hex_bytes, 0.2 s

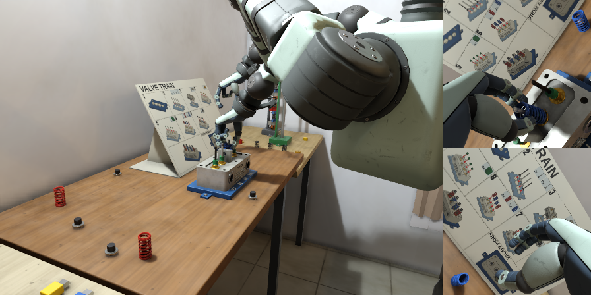R 24 159 1087, -1 100 0, -95 -1 30, 34, tips 12 16 104, 20 63 105, 5 63 105, -8 34 55. L 26 243 881, -1 100 0, 83 0 -56, 18, tips 13 -24 104, 20 -55 105, 5 -55 105, -8 -34 52. Base. Camera 350, 1 27 96, 100 -3 0

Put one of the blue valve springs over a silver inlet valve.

80080080080080080093F800800800800800800800800800800800800800800800800800800C147FF8308088067DE8078007E2805800800800800800800
